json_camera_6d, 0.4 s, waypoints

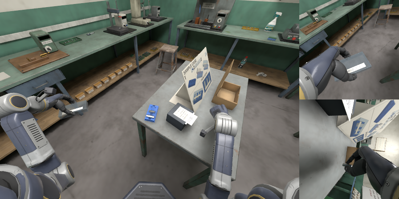R 411 101 633, 73 33 60, -21 -72 66, 1, tips 15 34 124, 16 55 126, 7 44 65, -10 41 57, -21 40 53. L -401 45 577, 34 53 78, 39 67 -63, 61, tips 15 -8 125, 24 -84 125, 6 -85 126, -10 -43 55, -22 -42 51. Base. Camera 594, 0 -69 -73
{"right": {"position": [0.411, 0.101, 0.633], "rotation": [-0.647, 0.606, 0.462, -0.210, -0.725, 0.656], "gripper": 0.001, "thumb": [0.015, 0.034, 0.124], "index": [0.016, 0.055, 0.126], "middle": [0.007, 0.044, 0.065], "ring": [-0.010, 0.041, 0.057], "little": [-0.021, 0.040, 0.053]}, "left": {"position": [-0.401, 0.045, 0.577], "rotation": [0.856, -0.517, -0.020, 0.391, 0.673, -0.628], "gripper": 0.061, "thumb": [0.015, -0.008, 0.125], "index": [0.024, -0.084, 0.125], "middle": [0.006, -0.085, 0.126], "ring": [-0.010, -0.043, 0.055], "little": [-0.022, -0.042, 0.051]}, "base": [0.000, 0.000, 0.000]}

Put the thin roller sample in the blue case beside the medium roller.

{"right": {"position": [0.321, 0.052, 0.610], "rotation": [-0.872, 0.388, 0.300, -0.121, -0.764, 0.634], "gripper": 0.000, "thumb": [0.017, 0.047, 0.120], "index": [0.018, 0.042, 0.121], "middle": [0.007, 0.045, 0.063], "ring": [-0.010, 0.043, 0.056], "little": [-0.021, 0.041, 0.051]}, "left": {"position": [-0.402, 0.045, 0.579], "rotation": [0.857, -0.515, -0.020, 0.388, 0.672, -0.631], "gripper": 0.047, "thumb": [0.016, -0.022, 0.124], "index": [0.024, -0.077, 0.125], "middle": [0.006, -0.080, 0.125], "ring": [-0.010, -0.044, 0.055], "little": [-0.021, -0.041, 0.052]}, "base": [0.000, 0.000, 0.001]}
